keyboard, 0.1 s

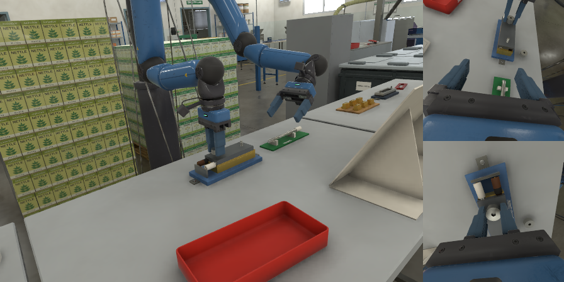R -12 316 767, 0 100 0, -55 0 84, 29. L 213 266 896, -62 59 -52, -65 0 76, 94. Base. Camera 390, -3 35 94, 100 8 0

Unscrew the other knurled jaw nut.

R> q12 x9
